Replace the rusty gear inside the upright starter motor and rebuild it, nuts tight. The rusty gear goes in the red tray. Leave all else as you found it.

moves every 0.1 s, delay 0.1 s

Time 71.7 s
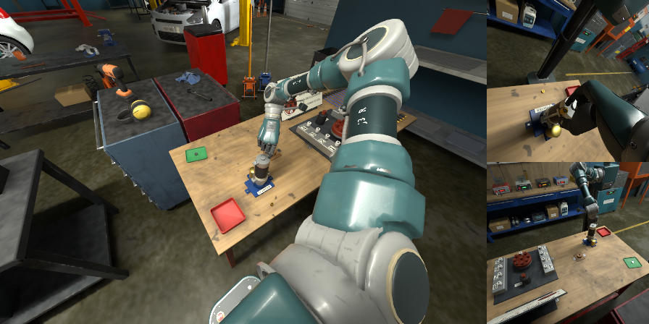C550 R530624361500600500466500406015t515526624i515569626m506543569r490541561l478540555e562528328 E462550

R501499499500559500500m500500502r500500502l500500502
R500499498501559500500m500500502
R499499498501559499500m500500502
R499499498500559500500m500500502r500499501l501500502
R499498499500559500500m500501502r500499501
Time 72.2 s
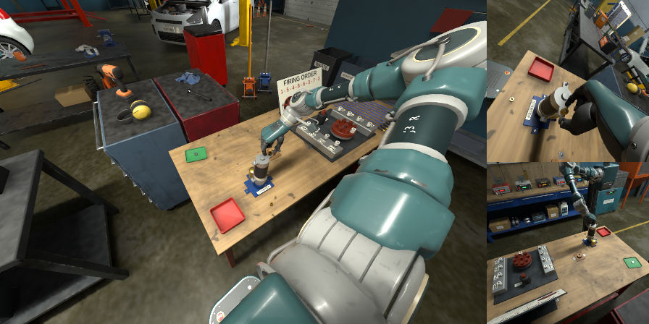C550 R529624361500600500402500479014t515526624i515567626m507543573r490541564l478540558e582527315 E462550

R501499499501559500500r500499501
R501500499501559499500r500500501
R502500499501559499500
R501500500501559499500
R501500500501559499500
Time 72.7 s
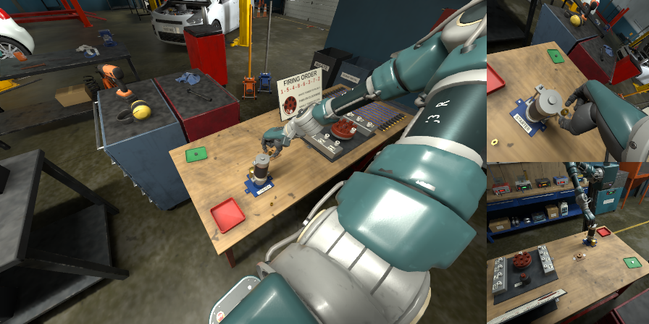C550 R529624361499600499431500573014t515526624i515567626m507544574r490540566l479539559e581511307 E462550

R501500499501558500500
R501500499501558500500
R501500499501558499500e467502523
R500500499500559499500
R498500498500559500500e477515524
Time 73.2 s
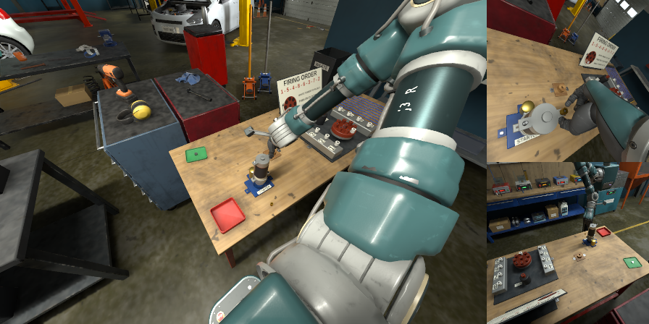C550 R530624361500600500525500597014t515526624i515567626m507544574r490540566l479539559e568507314 E462550

R498500498500559500500
R500500498500555500500
R499499498500536500500
hold
hold
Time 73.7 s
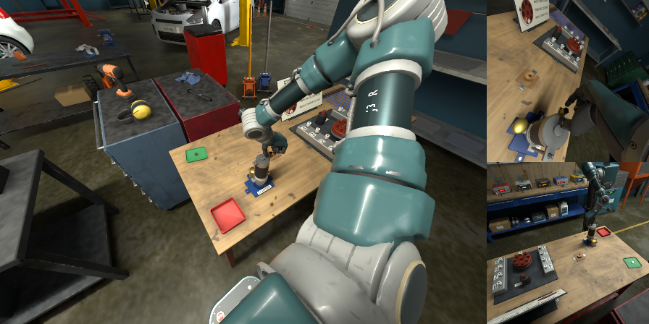C550 R531623361500600500589500546014t515527624i515567626m507544574r490540566l479539559e557513323 E462550

Rt501500500
R500499499500500500500
hold
hold
R500499499500499500500t500505500i500494500
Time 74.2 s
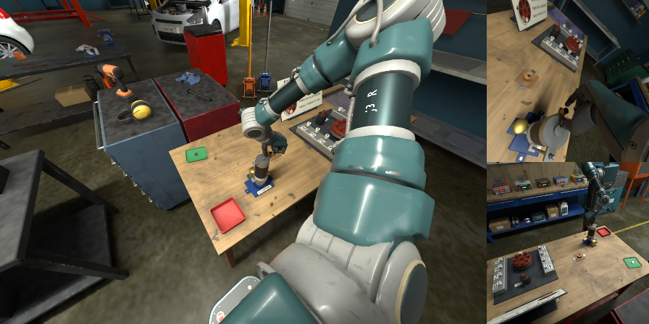C550 R531623361500600500589500546014t515527624i515567626m507544574r490540566l479539559e556513324 E462550

R500499500500498500500
Ri500494500
Rt500504500i501494500
Rt500504500i501494500
R500500498500496500500t500504500i501494500
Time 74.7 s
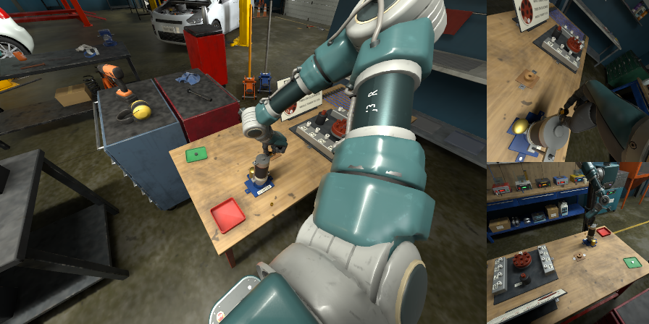C550 R531623361500600500588500548004t515532624i516559626m507544575r490540566l479539559e556513324 E462550

R500499499500477500500t499501499i500497499
R501499499500456499500t500506498i501493497m500500499r500500499l500500499e524493486
R501499499500444499500t501511496i502489495m500500497r500500497l500500497e532491480
R500499498500442500500t501514495i502488495e534492477
R499499498500441500500i502489496m500500497r500500497e534493475
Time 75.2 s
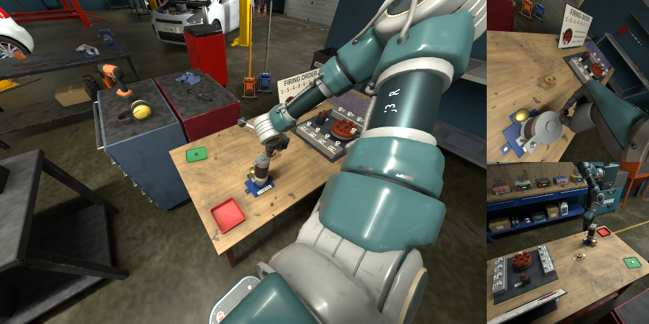C550 R531624361501600499546500589002t516533624i516556625m507544573r490540564l479540558e564511319 E462550

R499498499501441500500t500513496m500500497r500500497l501501498e530494476
R500498499501441500500m500500497l501501498
R500498499500441500500i502488496m500500497r500500497l501501498
R500498500500440500500m500500497l500500498
R500498500500440500500m500500497r500501497l500500498
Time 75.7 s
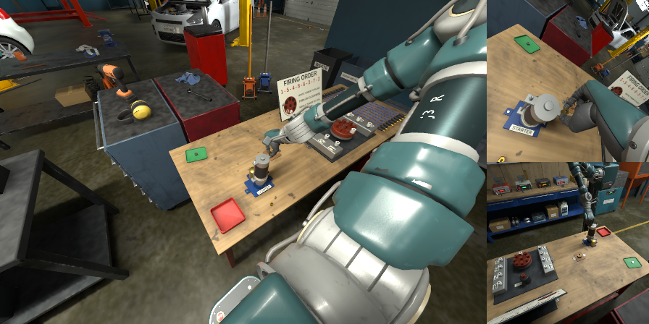C550 R529624361500600500449500586002t516534624i516557625m507544568r490540560l479541554e578509308 E462550

R500498500500440500500
R500498500500441500500m500500497l500501498e510527510
R500497500500441501500m500500497r499501498
R501497499500441501500
R501498500499440500500e488533527
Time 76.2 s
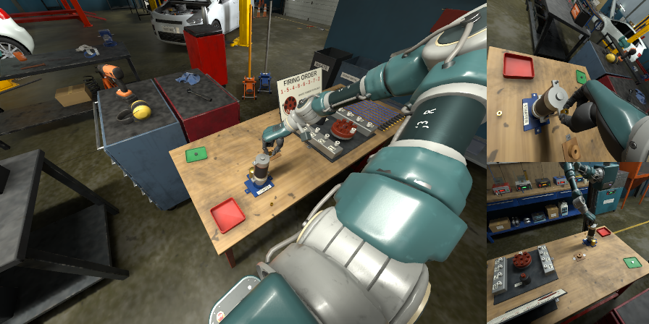C550 R529624361500600500400500501002t516534624i516557625m507544564r490542557l479541552e583519311 E462550

R500498500499440500500
R500498500500441500500
R500498500500441501500
R499498499500440501500
R499499499499440500500
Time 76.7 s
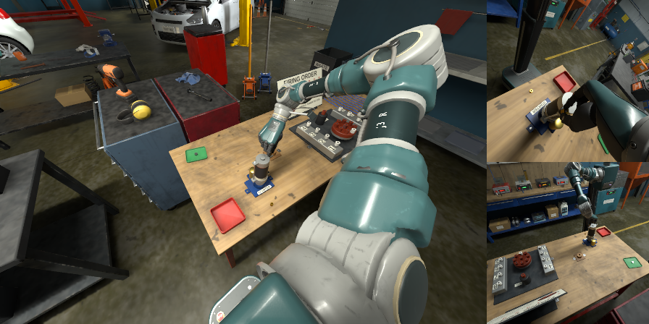C550 R531624361500600500447500415001t516535624i516558626m507544563r490542556l478541551e572529324 E462550

R499499499500441500500
R499499499500441500500
R499499498500441500500
R499499498500441500500
R499499498500441500500
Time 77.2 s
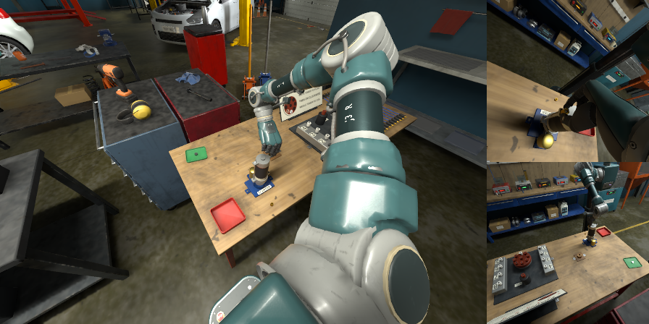C550 R531624361500600500545500410001t515535624i516558626m507544563r490542556l478541551e554526330 E462550

R499499498500445500500
R499499498500464499500
R499499498500485499500
hold
hold
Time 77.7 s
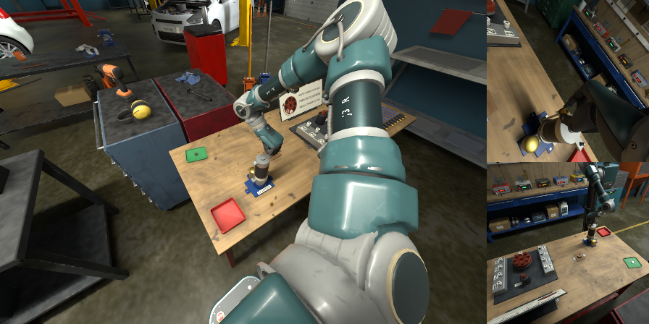C550 R531623361501600499589499454001t516535624i516558626m507544563r490542556l478541551e548520329 E462550

hold
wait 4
R499499498501501501500t500505499i501493498r500501500
R499499498501506501500t500499500i500499500r500500499
R499499498500525500500i500501500r500499500
R499499498500545500500t500498500i500501500r500499500
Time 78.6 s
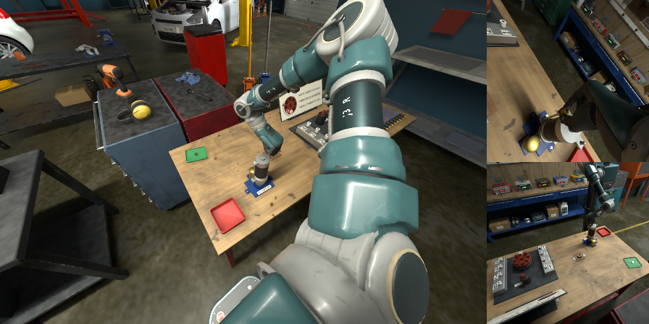C550 R531623361500600500586500449003t516533624i516559626m507544563r490542556l478541551e548520329 E462550

R499499499500556500500t500498500i500502500
R500499499500559500500t500497500i500502500r500501500
R501499499500559500500t500494500i499507499m500500502r500499502l500499501
R501499499500559500500t500496500i499507499m500499507r500500504l500498505
R500498498501559500500t499497500i499505499r500499504
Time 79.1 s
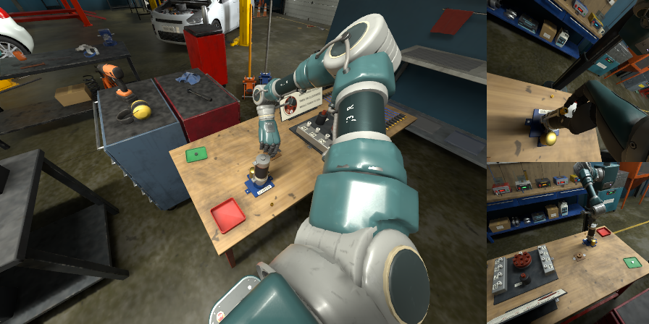C550 R531623361500600500506500400010t516529624i516564626m507544564r490541557l478541552e555527330 E462550

R500498498501559500500m500500503r500500503l500499503
R500498498501559500500i500499500m500500502r500499505l500500502
R500499498500559500500m499500502r500500505
R500499498500559500500l501500502
R499499498501559500500m500500502r500500502
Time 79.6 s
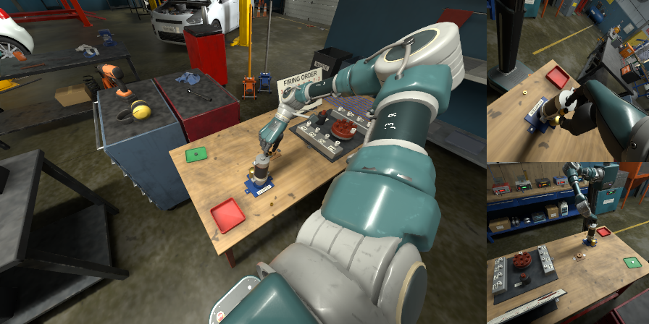C550 R530624361500600500418500443013t515527624i515567625m506543571r490540565l478540557e575528321 E462550

R499499499501559500500m500500502r500500501l501500502e519476473
R499499499501560500500m500500502
R501500500501560499500m500501502
R501500499501559499500
R502500499501559500500
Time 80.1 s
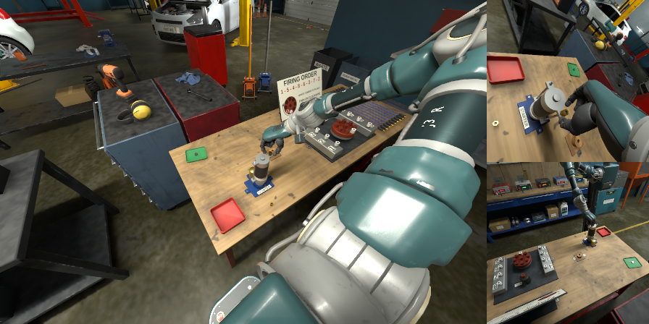C550 R528624361500600500409500541013t515527624i515567625m506543573r490540566l479539559e584516309 E462550

R501499499501559500500
R501500499501559499500
R500500500501559499500e470490516
R500500499501559499500
R499499499501559500500e465501523
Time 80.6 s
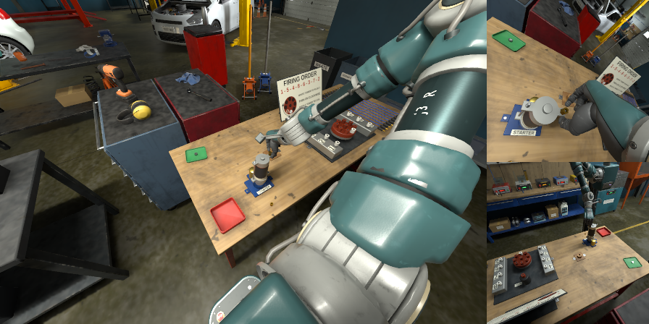C550 R530623361500600500487500599013t515527624i515567625m506544574r490540566l479539559e574507310 E462550

R500500499500558500500
R499500499500558500500e478518525
R499500499500559500500
R500500498500556500500
R499499498500536500500
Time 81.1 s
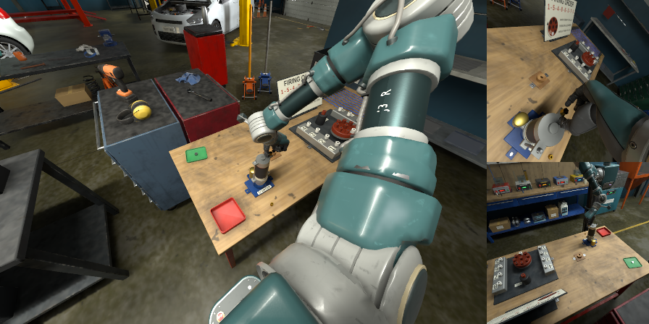C550 R531623361500600500578500563013t515527624i515567625m506544574r490540566l479539559e561512321 E462550

R498499498499515500500
hold
hold
hold
hold
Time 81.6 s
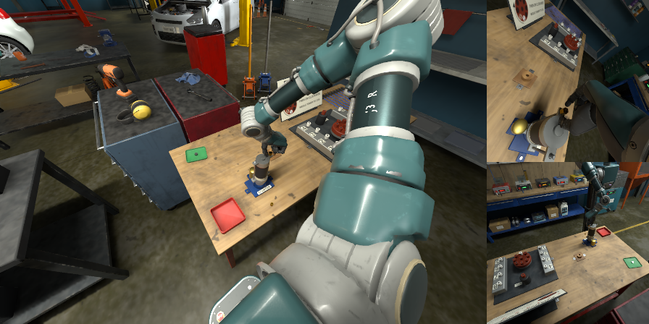C550 R531623361500600499590500544013t515527624i515567625m506544574r490540566l479539559e557514324 E462550

hold
R500499499
hold
hold
R500500499
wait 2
Rt500504500i500496500
hold
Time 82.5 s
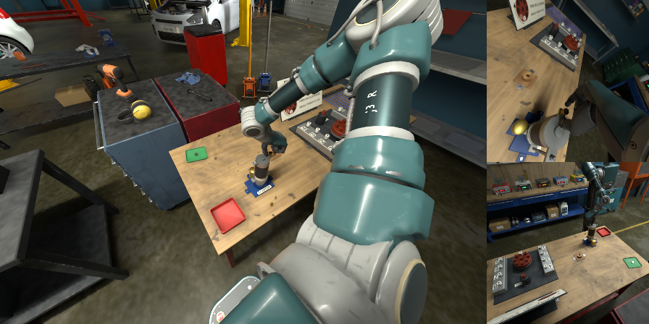C550 R531623361500600499590500544013t515527624i515567625m506544574r490540566l479539559e557514324 E462550

Rt500504500i500495500
Rt500504500i500495500
Ri500495500
Rt500503500i501495500
Rt500499500i501495500
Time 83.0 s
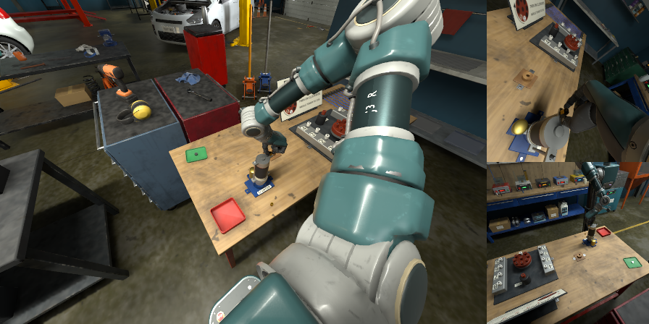C550 R531623361500600499590500544004t515533624i516559626m506544574r490540566l479539559e557514324 E462550

Rt500501500i500498500
Rt500506499i500494498m500500499r500500499
Rt501511497i502490496m500500497r500500497l500500497
Rt501513496i502488495
Rm500500497r500500497
R500499499501488500500t501513496i502487495m500500497r500500497l501501498
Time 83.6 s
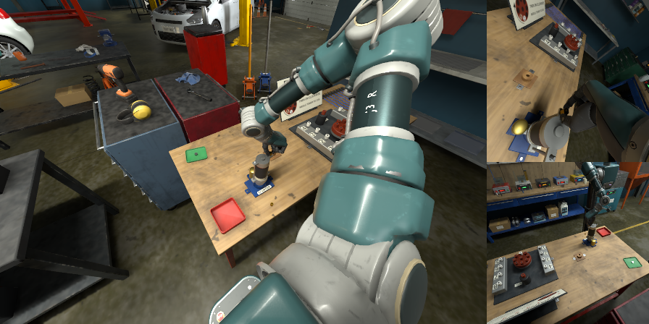C550 R531623361500600499590500544001t515534624i516557625m506544571r490540563l479540557e557514324 E462550

R500498499501466500500m500500497r500500497l501501498e518493489
R500498499500448500500m500500497r500500497l501501498
R500498499500441500500m500500497r500500497l500500498e535492477
R500499499501441500500e535492475
R499498499501441500500i502488496m500500497r500501497l500500498
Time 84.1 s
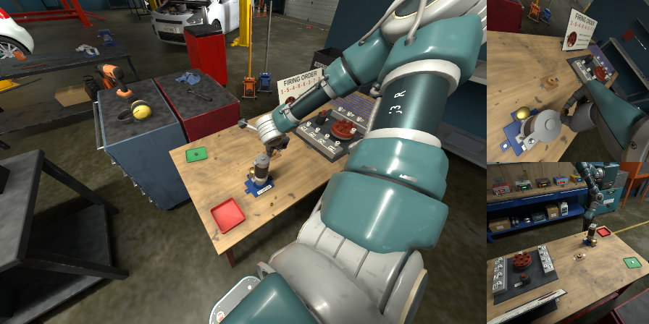C550 R530623361500600499540501592002t515534624i516557625m507544567r490540559l479541554e566511318 E462550

R499498500501441500500e527494476
R499498500501440500500m500500497l500501498
R500498499500440500500
R500498499500441500500m500501498r499501499
R500498499500441500500
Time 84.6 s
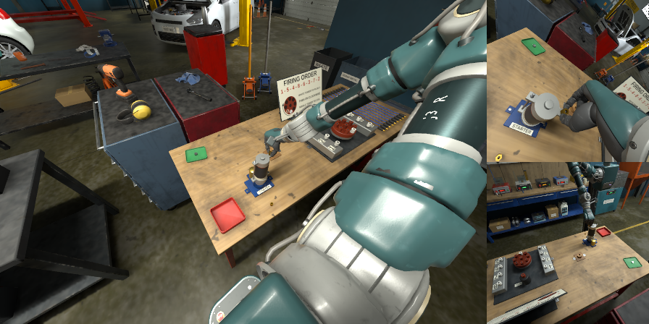C550 R529624361500600500442500581002t516534624i516557626m507544563r490541557l478541551e579509308 E462550

R499498499500441500500
R499498499500440500500r500502499
R499498499500440500500e502533520
R500498499500440501500
R500498499499441501500
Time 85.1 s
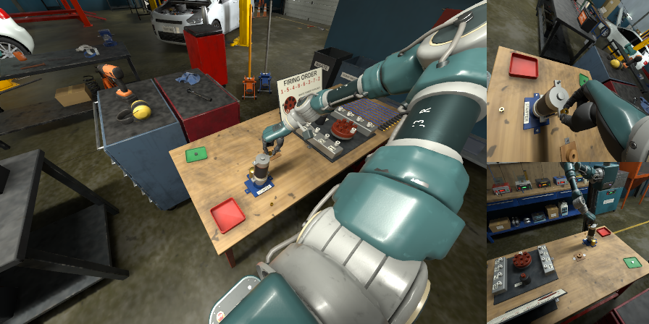C550 R529624361500600501400500492002t516534624i516557626m507545563r490543556l478541551e582519312 E462550

R500498499499441500500e471522531
R499498499499441500500
R498498499500440500500
R498499499500440501500
R498499498500440501500
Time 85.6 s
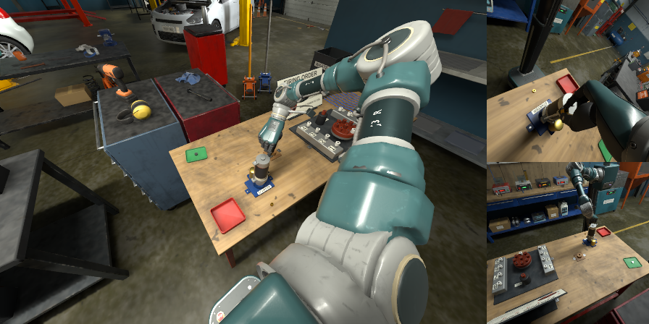C550 R531624361500600500455500411001t515536624i516559626m507545563r490543556l478541551e569528325 E462550

R499499498499441500500
R499499498500441499500
R499499498500441500500
R499499498500441500500t501511497i502485495
R500499498500441500500
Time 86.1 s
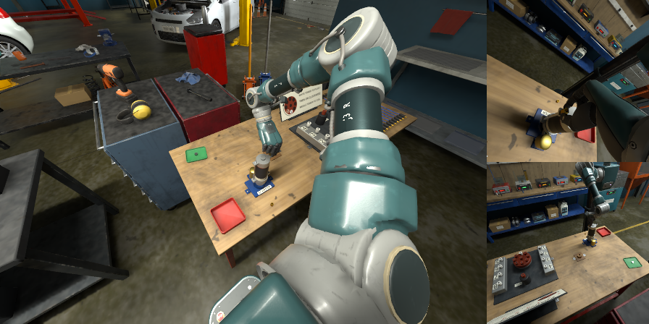C550 R531623361499600500553500415001t515535624i516558626m507545563r490543556l478541551e552525330 E462550

R500499498500453499500
R499499498500474500500
hold
hold
R499499499500502500500t500509497i502490496
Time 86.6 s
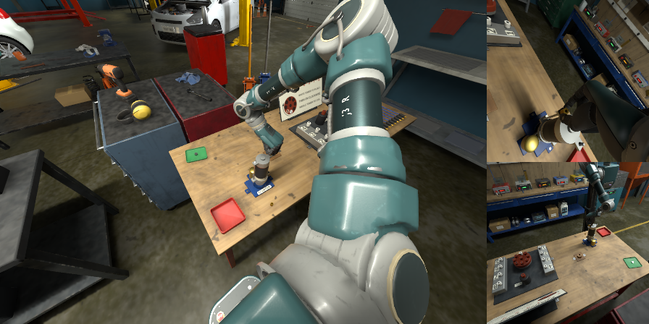C550 R531623361500600499589500455002t516534624i516557626m507545563r490543556l478541551e548520329 E462550

R499499499500507500500t500503499i501497499
R499500498501525500500t500499500i500501500
R499500498501545500500t500498500
R500499499500556500500t500498500i499501500
R500499500500558500500t500497500i499501500
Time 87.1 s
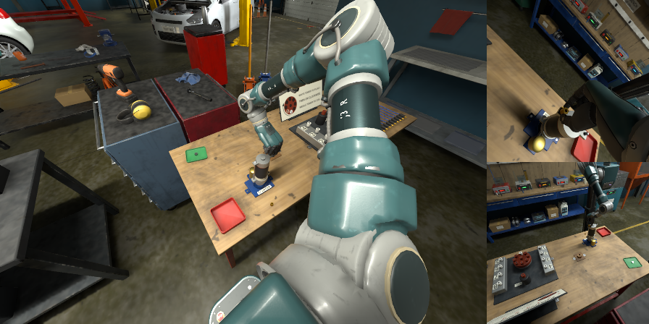C550 R531623361500600500563500422005t515533624i516560626m507545563r490543556l478541551e549522330 E462550

R500499499500558500500t500495500i499505499m500500502r500499501l500499501
R499499498500558500500t500494500i499508499r500499502l501498503
R500498498500558500500t500496500i500507499m500499507r500498506l501498505
R501498498501558500500i500503500m500497506r500499504l500499504
R501498499501559500500m500499507r500499507
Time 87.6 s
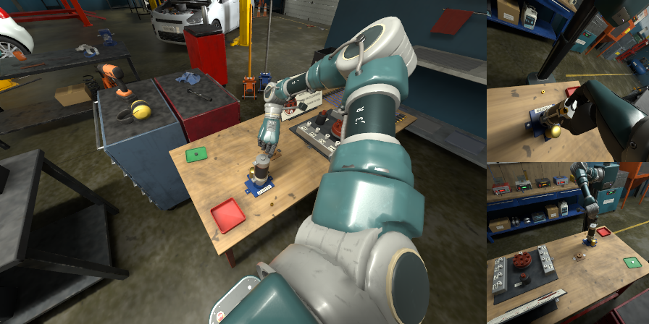C550 R531623361500600500468500405014t515527624i515568625m507544567r490541560l479539555e561527328 E462550

R500499498501559500500i500498500m499500505r500499505l500500502
R500499498500559500500
R499499498500558500500i500499500r500500502l501500502
R499499499500558500500m500500501r500500501
R499499499501558499500m500500501l500500502
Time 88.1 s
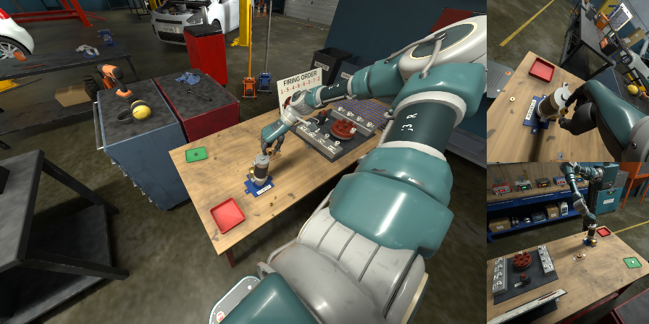C550 R529624361500600500403499477014t515527624i515567626m506543573r490540566l479539558e581525316 E462550

R500499499501559499500
R501499499501559500500
R501500499501559500500
R501500500501558499500
R501500500501558499500
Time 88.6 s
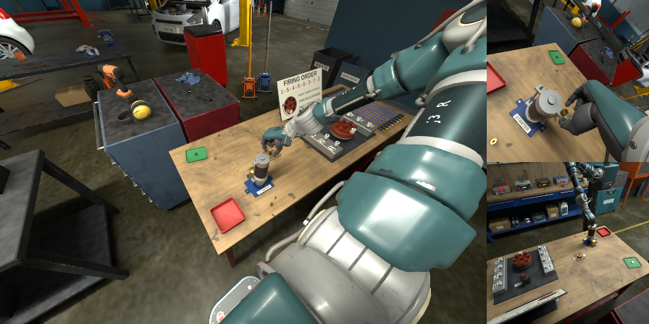C550 R529623361499600499437500578014t515527624i515567626m506543574r490540566l478539559e579509307 E462550

R501500499501558499500
R501500498501558499500e474498518
R501500499501558499500e470502522
R500500499501558500500e467506524
R499500499500558500500
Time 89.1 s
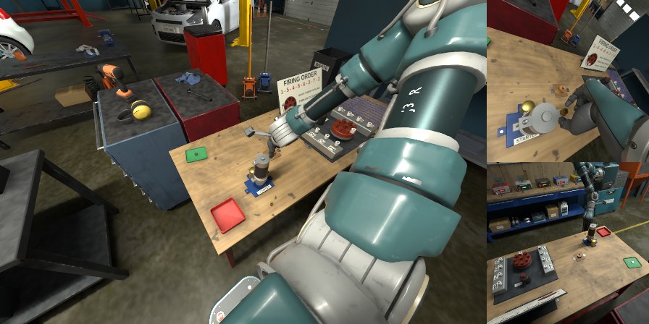C550 R530623361500600500522500598014t515527624i515567626m506543574r490540566l478539559e569507313 E462550

R499499499500558500500e479520524
R499499498500555500500
R500500497499536500500
R499500498500515500500
hold
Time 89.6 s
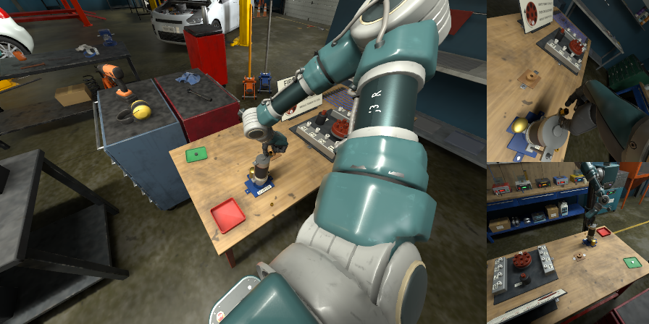C550 R531623361500600500586500550014t515527624i515567626m506543574r490540566l478539559e558514323 E462550

R500499498500500500500
hold
hold
Rt500505500i500494500
hold
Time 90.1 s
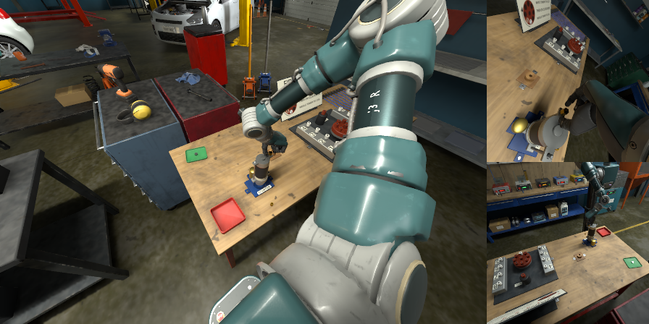C550 R531623361500600500587500550012t515527624i515566626m506543574r490540566l478539559e558514323 E462550

Rt500505500i500494500
Rt500504500i501494500
Rt500504500i501494500
Rt500504500i501494500
Rt500501500i500497499
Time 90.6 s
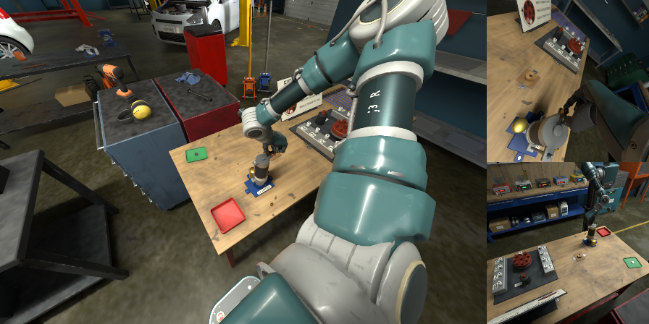C550 R531623361500600500587500550003t515533625i516559626m506543574r490540566l478539559e558514323 E462550

Rt501505498i501493497m500500499r500500499
Rt501510496i502488495m500500497r500500497l501500497
Rt501513496i502486495
R500499499500488500500t501513496m500500497r500500497
R500498499500466500500m500500497r500500497l501501498
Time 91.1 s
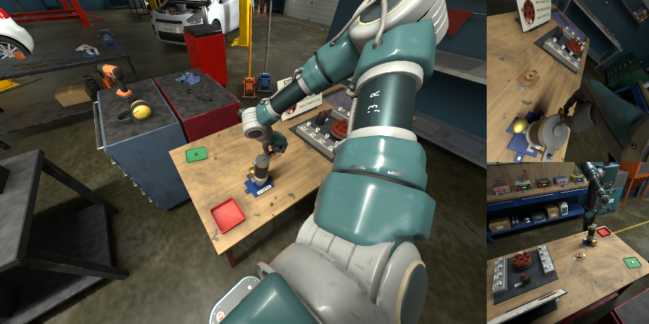C550 R531623361500600500587500550001t515534624i516557625m506544571r490540563l479539557e558514323 E462550

R500498499501449500500m500500497r500500497l501501498e533494481
R500498499501442500500m500500497r500500497l500500498e536492476
R500498499501441500500m500500497r500500497l500500498e533491474
R499498499500441500500
R499498499500441500500m500500497r500501497l500501498e524493477
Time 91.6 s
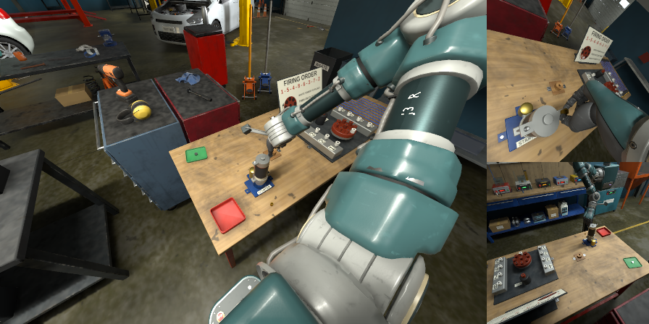C550 R530623361500600500515500599001t516534624i516557626m506544567r490540559l479540554e571511314 E462550

R499498499500441500500
R499498499501441500500m500500497l500501498
R499498499501442500500
R500497499500442500500m500501498r499501499l500501499
R500498499499441500500
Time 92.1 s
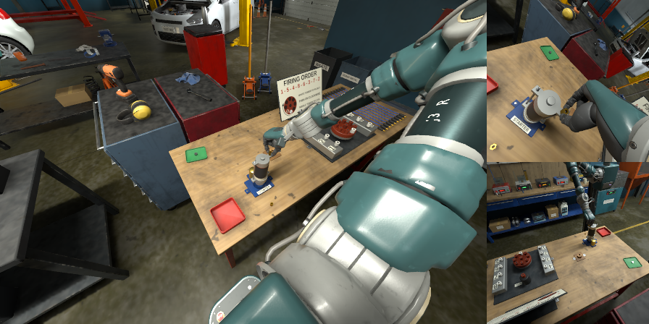C550 R529624361500600501424500565001t516534624i516557626m506544564r491541557l478541551e581510307 E462550

R499498499499441500500e504527516
R499498499500441501500r500502499
R500497499500441501500
R500498499499441500500e482529528
R500498499499441500500
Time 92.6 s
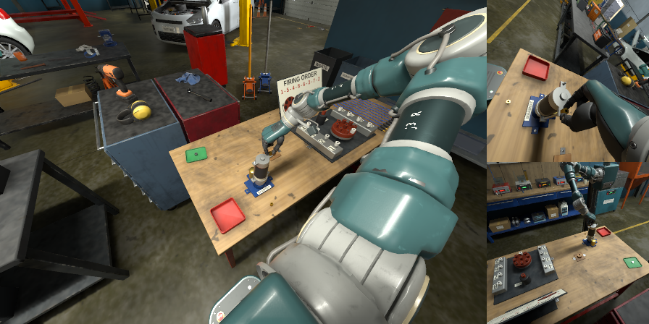C550 R529624361500600501405500469001t516535624i516558626m506545563r490543556l478542551e581523314 E462550

R499498499499441500500t499510497
R499498498500441501500
R499499498500441501500
R499499498499441500500
R498499498499441500500
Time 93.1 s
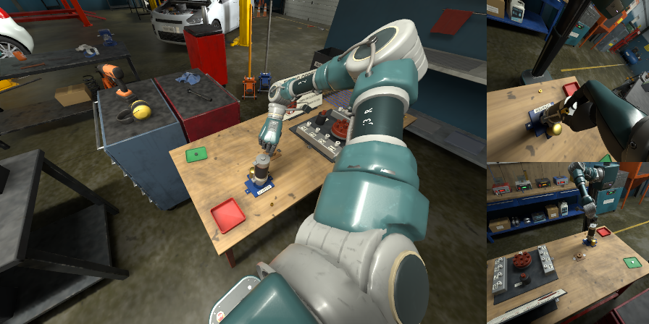C550 R531623361499600500476500403001t514536624i516559626m506545563r490543555l478542551e565528327 E462550

R498499498500442500500
R499499498500442500500t503510496i503485494
R500499498500441500500
R500499498500441500500
R500499499501454500500t502512496i502487495
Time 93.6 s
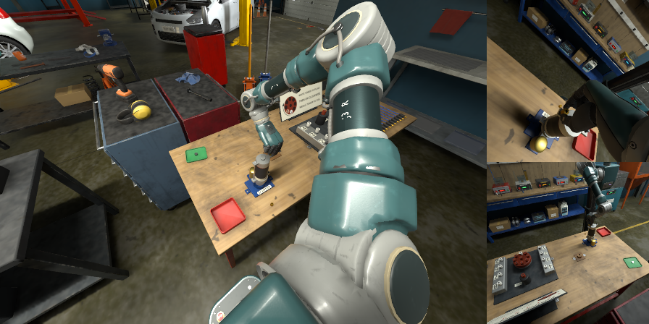C550 R531623361500600499570500429002t514534624i517557625m506545563r490543555l478542551e550523330 E462550

R500499499501475500500
hold
hold
R499499499500501499500
hold
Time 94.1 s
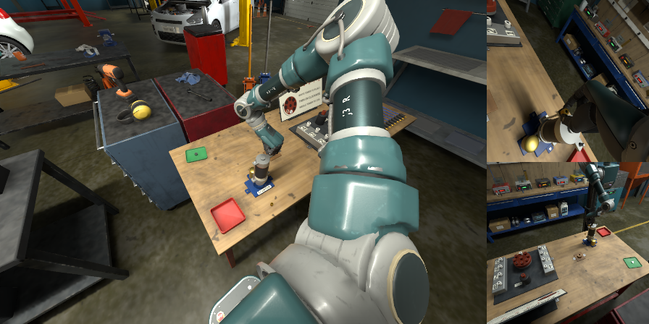C550 R531623361500600500589500455002t514534624i517557625m506545563r490543555l478542551e548520329 E462550

R499499499500501500500t501506498i500494498
R500499499500502500500t500499500i500499500
R500499499500514500500i500501500
R499499498501535500500t500498500
R499499498501551500500t500498500i500502499
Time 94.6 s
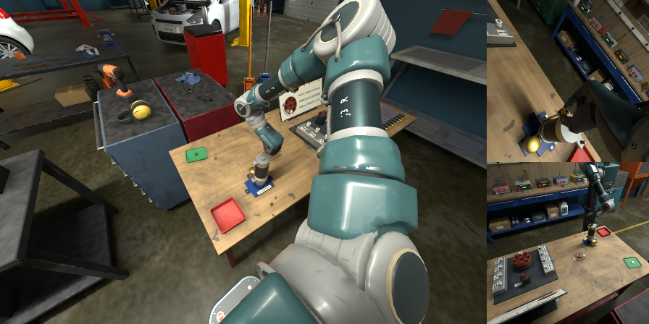C550 R531623362500600500583499444004t514533624i516559626m506545563r490543555l478542551e547520330 E462550

R500499498500557501500t500497500i500502499
R499499499500557501500t501494500i499507499m500498503r500498504l500499503
R500499499500557500500t501496501i499508500m500498505
R500498498500557500500i499506500m500499508r500498507l501498506
R500498498500557500500i499501500r500500504l500499503
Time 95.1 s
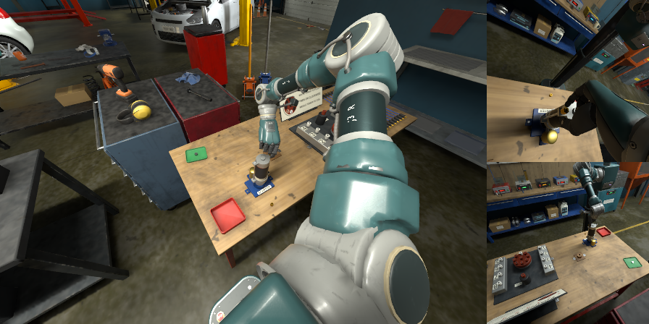C550 R531623361500600500499500400013t515527624i516567625m506543566r490541559l478541553e555527330 E462550

R500498498501557500500m500500504r500500504l500500503
R500499499501557500500m500500502r500500502l500500502
R500499498501557500500m500500502r500500502
R500499498500557500500m500500502r500500502
R499499498500558500500m500500502l501500501e528484472
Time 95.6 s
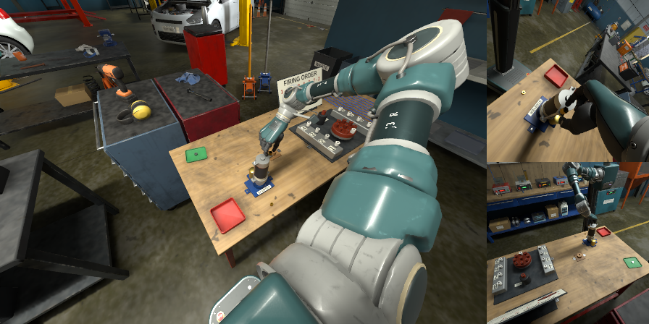C550 R530624361500600500416500446013t515527625i515567625m506543572r490541564l478540558e575527320 E462550

R499499499500558500500m500501502r500499501
R500499499501558499500r500499501
R501499499501557499500l500499501
R501499499501557500500
R501499500501557500500
